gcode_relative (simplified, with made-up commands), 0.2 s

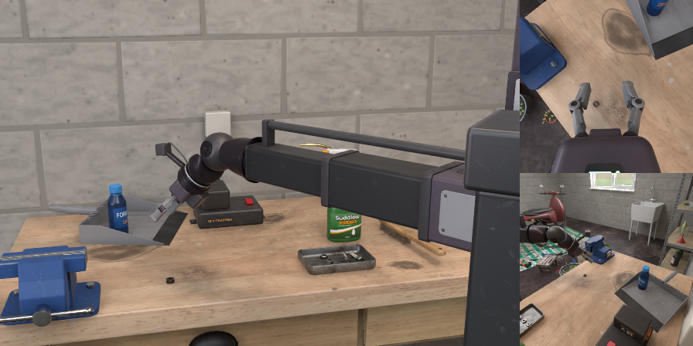R 201 911 134, -9 69 -72, 99 13 0, 44. Camera -684 105 524, 81 52 -25, 54 -84 -1

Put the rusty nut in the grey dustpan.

G91 G1 X-15.4 Y-29.3 Z1.6 A0.6 B0.1 C1.4 S43.7
